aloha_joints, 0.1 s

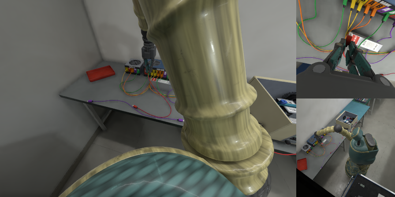R joints 152 -14 -24 108 28 -54 9, 680 -326 166, -1 0 -100, -68 -73 1, 12. Torso joints 477. Base. Head -27 46. Camera 122 -36 526, 62 -31 -72, -45 -89 0
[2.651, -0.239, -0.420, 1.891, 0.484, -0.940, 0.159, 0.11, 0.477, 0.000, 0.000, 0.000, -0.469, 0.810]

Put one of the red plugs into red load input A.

[2.587, -0.208, -0.364, 1.816, 0.467, -0.907, 0.231, 0.00, 0.478, 0.000, 0.000, 0.000, -0.466, 0.810]
